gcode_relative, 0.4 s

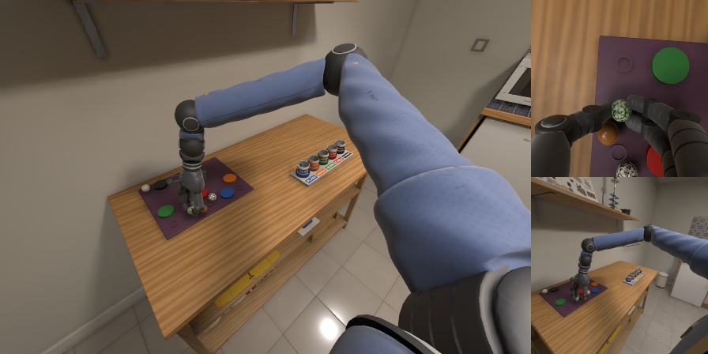R 717 4 40, -8 23 -97, 95 30 0, 18, tips 0 -21 175, 15 19 177, -15 20 177. Base. Head -24 40. Camera 135 -40 628, 70 -31 -64, -41 -91 0

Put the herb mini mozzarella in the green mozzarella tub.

G91 G1 X0.2 Y1.2 Z30.4 A-12.1 B-4.7 C0.5 S3.1
M100 (index) 0.0 0.0 1.1
